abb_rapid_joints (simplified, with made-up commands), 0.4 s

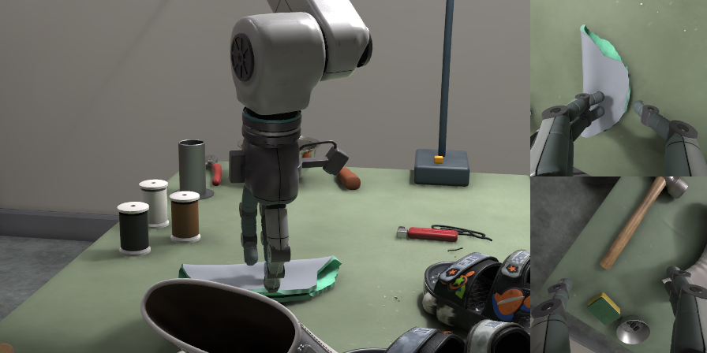R joints 84 3 -84 63 71 -86 -30, 677 35 144, 0 0 -100, 0 100 0, 126, tips 0 -75 146, 12 74 147, -12 74 147. L joints 11 93 -38 95 -93 58 -16, 355 560 45, -15 6 -99, 92 -37 -16, 39, tips 0 29 145, 12 -28 147, -12 -27 147. Torso joints 172. Camera 1051 92 367, -80 54 -26, 56 83 0
T_ROB_R: MoveAbsJ [84.1,2.6,-84.3,63.1,71.2,-85.7,-29.6], v10, fine, tool0;
T_ROB_R: g_MoveTo 126.1;
T_ROB_R: Set_thumb [0.0,-74.9,145.6];
T_ROB_R: Set_index [11.5,73.6,146.7];
T_ROB_R: Set_middle [-11.5,73.6,146.7];
T_ROB_L: MoveAbsJ [10.6,93.3,-38.2,95.3,-93.5,57.9,-15.6], v10, fine, tool0;
T_ROB_L: g_MoveTo 39.3;
T_ROB_L: Set_thumb [0.0,28.9,145.3];
T_ROB_L: Set_index [11.5,-27.6,146.5];
T_ROB_L: Set_middle [-11.5,-27.3,146.6];
Set_torso [171.7];

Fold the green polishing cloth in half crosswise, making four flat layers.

T_ROB_L: MoveAbsJ [10.3,100.9,-42.6,99.3,-84.4,49.6,-2.2], v80, fine, tool0;
T_ROB_L: g_MoveTo 42.5;
T_ROB_L: Set_thumb [0.0,30.1,145.3];
T_ROB_L: Set_index [11.5,-29.0,146.5];
T_ROB_L: Set_middle [-11.5,-28.6,146.6];
